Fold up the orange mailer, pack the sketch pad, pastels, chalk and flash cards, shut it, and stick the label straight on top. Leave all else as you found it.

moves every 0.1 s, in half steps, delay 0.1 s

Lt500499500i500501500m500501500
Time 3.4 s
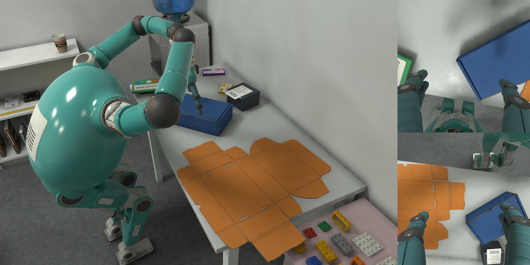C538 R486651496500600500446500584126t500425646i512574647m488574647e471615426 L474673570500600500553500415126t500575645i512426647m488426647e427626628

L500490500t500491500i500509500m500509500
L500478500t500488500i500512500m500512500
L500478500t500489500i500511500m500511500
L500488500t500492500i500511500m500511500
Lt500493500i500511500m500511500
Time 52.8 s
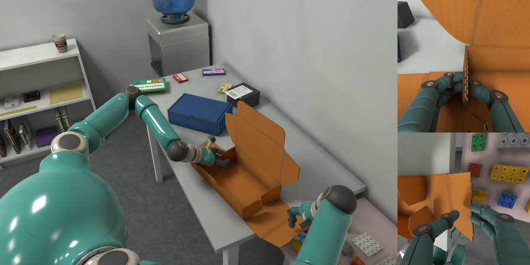C538 R564696387479592532549538422018t500483645i512519647m488519648e529648311 L519705472574555538547497412000t500508645i512493646m488493646e431653507

R478474539i500491497m500492498
R484490527m500492498
R493504514
hold
Ri500500501m500500501
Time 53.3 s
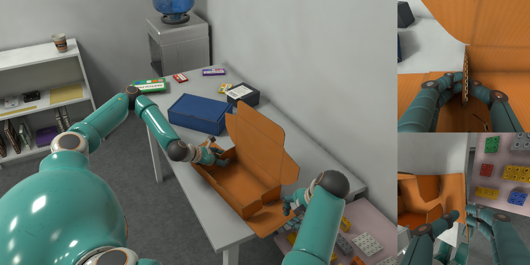C538 R560690393479592532550539422009t500483645i512510644m488510645e529646314 L519705472574555538547497412000t500508645i512493646m488493646e431653507

Ri500501501m500502501
R503508501500500500500t500504500i500499502m500499502
R518502476493500497500t500505500i500500502m500500502
R535500448487500492500
R545512434482500488500t500505498i500497499m500497499
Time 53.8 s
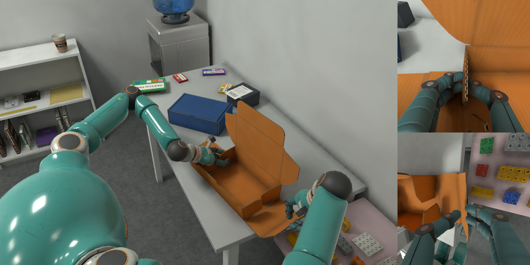C538 R563690389481594529551535421006t500487645i512510646m488510647e529646314 L519705472574555538547497412000t500508645i512493646m488493646e430653507

R544526435478500485500t500511495i500491496m500491496e495488489
R529522460485500491500t500500501i500501500m500501500
Rt500497502i500503501m500503501
hold
R501502502i500502501
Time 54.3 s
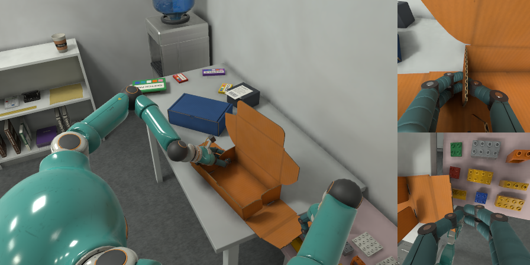C538 R570694377488598518553522418001t500490645i512509646m488509646e528644311 L519705472574555538547497412000t500508645i512493646m488493646e431653507

R501506502
R498532504
R496554508
R497544509
R497518509
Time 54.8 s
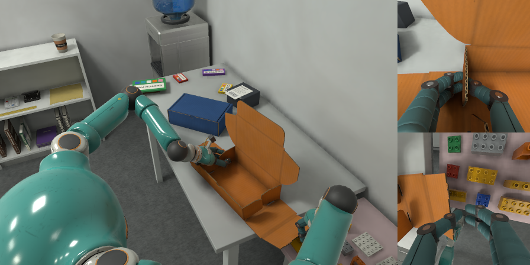C538 R569701378488598518553521418004t500489645i512510646m488510646e528646311 L519705472574555538547497412000t500508645i512493646m488493646e431653507

R495508511504500502500
R495508511510500508500
R495502511518500512500
R495496511524500515500t500495501i500503500m500503500
R494492513528500517500t500492501
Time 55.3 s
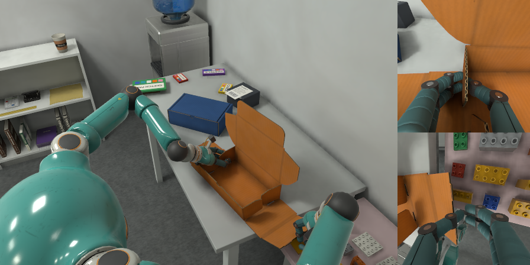C538 R568702381482595527551533420000t500492644i512510646m488510646e528648310 L519705472574555538547497412000t500508645i512493646m488493646e431653507

R493494514528500517500t500489502i500504500m500504500
R488496522527500518500t500486503i500504500m500504500
R484500527527500518500t500484504i500504500m500504500
R481506534524498515500t500484503i500504500m500504500
R480506535519500511500t500487501i500505500m500505500
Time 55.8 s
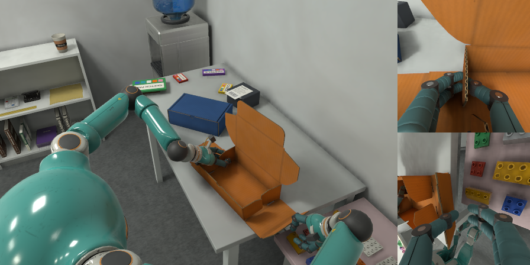C538 R564700386468580550543560432018t500480646i512516646m488515646e528653307 L519705472574555538547497412000t500508645i512493646m488493646e430653507

R480494535510500508500t500490500i500505500m500505500
R482474531504500502500t500492499i500506500m500506500
R480462535503500493500t500493500
R478458539505500485500t500492500i500506500m500506500
R473460546504500481500t500493501i500504500
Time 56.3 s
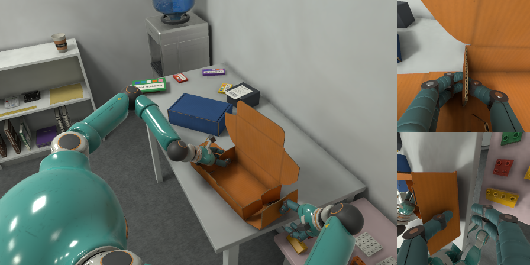C538 R559694395467576557543565438035t500470645i512523646m488523646e528654307 L519705472574555538547497412000t500508645i512493646m488493646e431653507

R471468550501500480500t500492501i500506500m500506500e499470503
R470476553500502478500i500504500e500472507
R469486551500502478500t500494500i500504500m500504500
R469496551497502478500t500497500m500503500
R469504551494504476500t500499500i500502500
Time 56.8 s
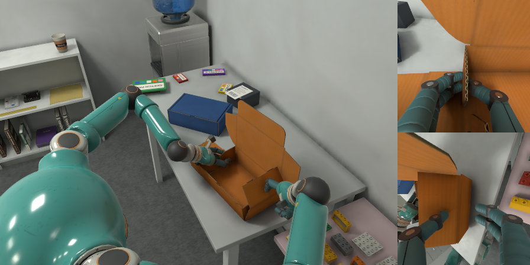C538 R551687408484580558554556438050t500463645i512530647m488530646e527648308 L519705472575555538547497412000t500508645i512493646m488493646e431652506

R480508549490508471500t500500501
R491514544488510467500t500501501
R500520536487510466500t500501501
R507524529487512466500t500503500i500499500m500499500
R512524521488514467500t500505500
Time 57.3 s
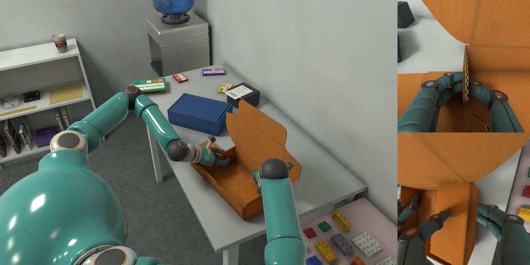C538 R548690419513586550562532429050t500463646i512531647m488531646e529644316 L519705472575555538547497412000t500508645i512493646m488493646e431652506

R514524515489514469500t500506499i500496500m500496500
R514524510491512472500t500506500
R515522509495510474500t500503499i500499500m500499500
R515522509499508477500t500505499i500498499m500498499e503504519
R513522508501506480500t500504499e502504513
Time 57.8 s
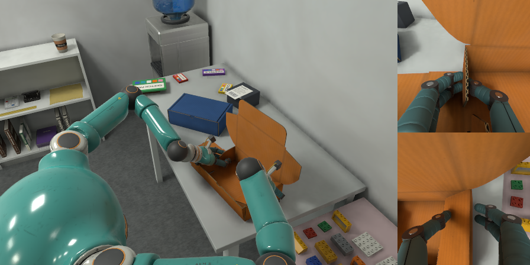C538 R551695423541582541559511420042t500468645i512528647m488528646e530644324 L519705472575555538547497412000t500508645i512493646m488493646e431652506

R512520504501508480500t500506499i500496499m500496499
R514522500500510481500i500497500m500497500
R515524497498510482500
R513526494496510483500
R513528491496510486500
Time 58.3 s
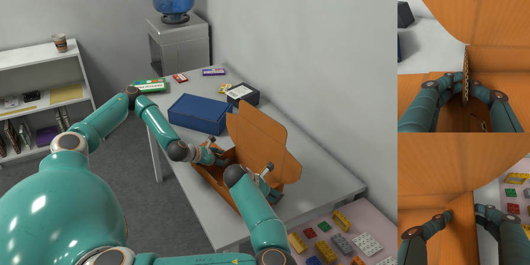C538 R553696424557571540555503417039t500470644i512526646m488525646e531645327 L519705472575555538547497412000t500508645i512493646m488493646e431653507

R515530490495510489500
R514528488497504495500
R513528487500498500500
R513526487501494502500
R513526487501494504500
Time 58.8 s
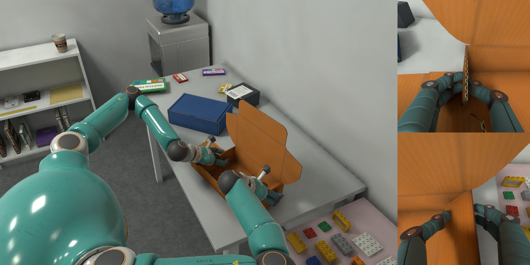C538 R553697424562565543555503417039t500468645i512525646m488525646e531647327 L519705472575555538547497412000t500508645i512493646m488493646e431653507

hold
hold
hold
L504516502492496513500
L507514503485492524500
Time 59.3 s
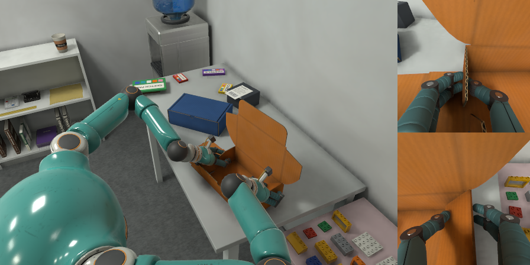C538 R553697424560565547558506418040t500467645i512524646m488524646e531648324 L519705472574556538547497412000t500508645i512493646m488493646e431653507

R511524491 L507514503485492529500
L507514503490492528500
L506514501500488522500
L504516499508488512500
L503516501511492498500e523504485
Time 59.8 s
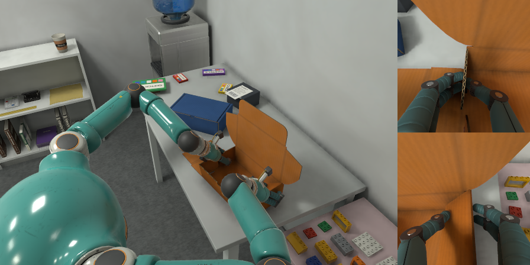C538 R553697424560565547557506418040t500467645i512524646m488524646e531648324 L520705472557572539555502417000t500508645i512493646m488493646e436649504

R511522491 L500518500513496487500e513510491
R509514492493500504500t500506500i500501500m500501500 L500520500514498481500
R508504495494498509500t500504500i500504500m500504500 L500520500512500482500
R508496497495496511500t500503501i500505501m500505501 L500522500510500486500
R507486500497494509500 L498524501510500489500
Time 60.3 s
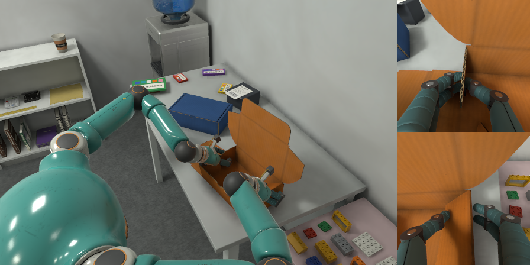C538 R553696424555569547559507420044t500466646i512527646m488527646e531646323 L520704472565560547558501418000t500507645i512493646m488493646e438651502

R504480502497494509500t500504500
R502478503499494510500t500504499 L496526501
Rt500504499i500501500m500501500
R503498501t500504499
hold
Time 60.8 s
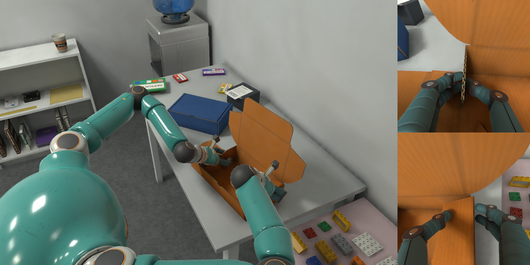C538 R554692424549572549562511422043t500469645i512529647m488529647e530644322 L520704472566559546557500418000t500507645i512493646m488493646e438651502

hold
R498496494497490521500t500501500i500502500m500502500
R497488488497482543500
R495482482501480549500
R491480475504482550500t500499500
R494482454504484550500
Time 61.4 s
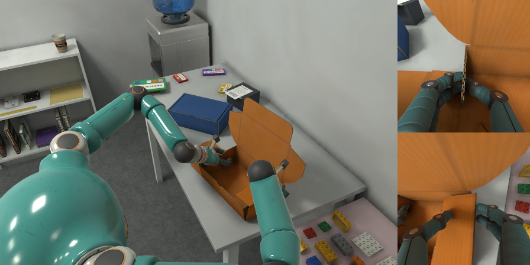C538 R552690422524582552565526429044t500470645i512531647m488531647e529642317 L520704472566559546557500418000t500507645i512493646m488493646e438651503

R498484435505486547500
R500492416506490542500
R501504403506494534500t500499500
R498520396505496526500
R490530397505496518500
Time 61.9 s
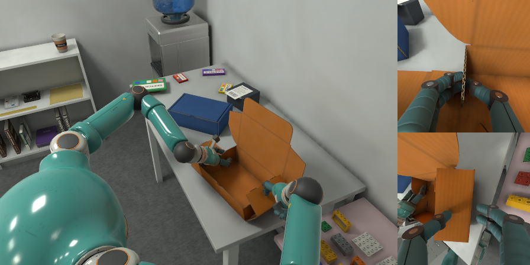C538 R550687402485581557556555438045t500469645i512532647m488531647e525645302 L520704472566559546557500418000t500507645i512493646m488493646e438651503

R464522416504498509500e456484426
R437508441
R423504470492506498500
R423510493483512497500
R433514525480518494500
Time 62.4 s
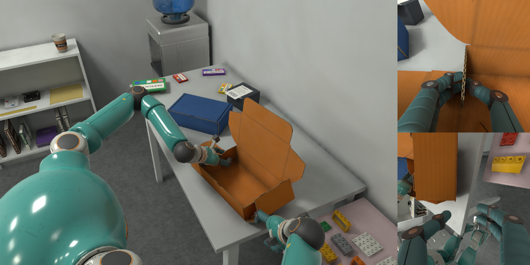C538 R537691382480579558552559438046t500468645i512532647m488531647e514641283 L520704472566559546557500418000t500507645i512493646m488493646e438651503

R445516551476522492500
R452516565472524490500
R454514568472524490500
R452512572478520493500e550496606
R452508577485514495500e542496611
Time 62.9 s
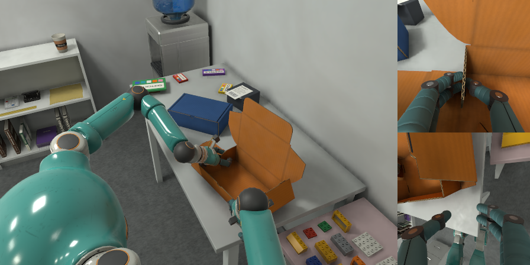C538 R522695395497592540541538417046t500468645i512532647m488531647e522641297 L520704472566559546557500418000t500507645i512493646m488493646e438651503

R453504578492508496500e533504608
R456502582e523504600 L496526501509498496500
R468502583e513500597 L497522502507496503500
R481500580 L498520504501496509500
R492500550 L501516504495498515500
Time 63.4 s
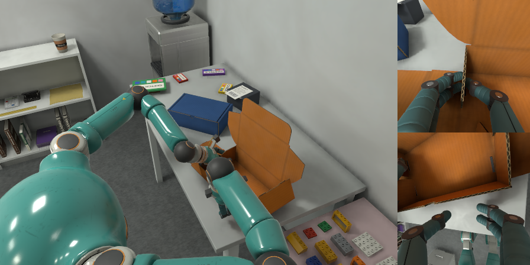C538 R510696416503594534536530412046t500468645i512532647m488531647e530641325 L520705472564561546557501418000t500507645i512493646m488492646e438650503

R503502519 L502514506490500521500
R508500504 L502514506485500522500
R508500504 L502514506484500520500
R510500508 L501514504488502515500
R514500510 L499514503494500509500
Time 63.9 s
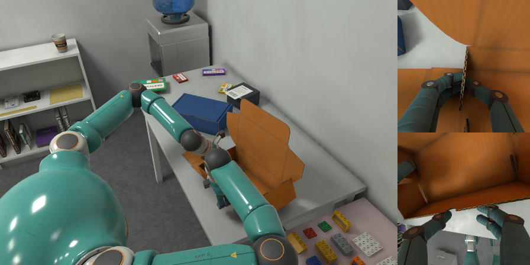C538 R509696423502594534536531412045t500469645i512532647m488531647e530642332 L520705472554575538557501418000t500507645i512493646m488492647e437647503

R515500509t500498501 L499514503497500507500
R513502508
R509502506t500497501
hold
Rt500496500
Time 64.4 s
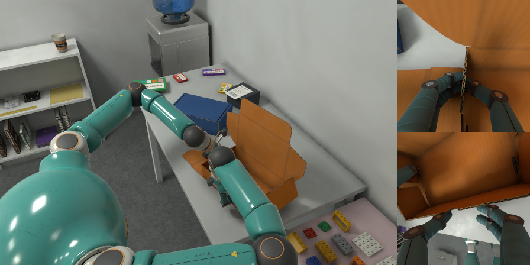C538 R512696425502594534536531412045t500469646i512532647m488531647e530642333 L520705472551578536556501417000t500507645i512493646m488492647e437647503

hold
L498514501500500500500
R505500504 L498516501506500491500
R506500506 L498518501513500484500
L496518501516500480500
R505502504t500497501 L497520499515500478500e503518501
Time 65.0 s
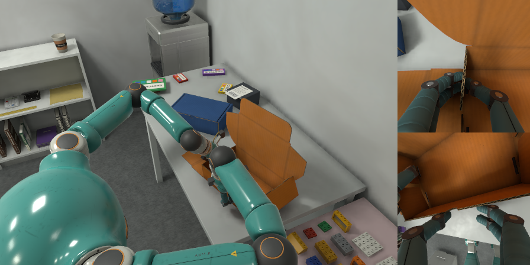C538 R512696425502594534536531412046t500468645i512532647m488531647e530642333 L520705472557572540556501417000t500507645i512493646m488493646e436648503

L497520499515500478500
Rt500499500 L497522499515500478500
R504500502t500500499 L497520499508500487500
hold
Rt500499500
